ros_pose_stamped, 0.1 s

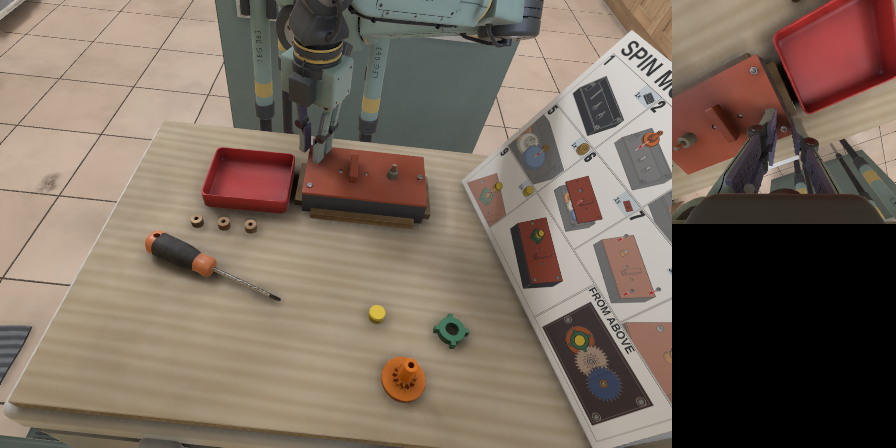R 523 59 81, 0 0 -100, -36 -93 0, 18. Base. Camera 1032 135 516, -63 -3 -78, -14 99 7
pose: {position: {x: 0.5234, y: 0.0593, z: 0.0808}, orientation: {x: 0.983, y: -0.182, z: 0.002, w: 0.002}}
gripper: {position: 0.0185}
base: {forward: 0.0000, left: 0.0000, turn_left: 0.000}

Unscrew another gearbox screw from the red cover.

pose: {position: {x: 0.5229, y: 0.0593, z: 0.0793}, orientation: {x: 0.983, y: -0.182, z: -0.001, w: 0.002}}
gripper: {position: 0.0135}
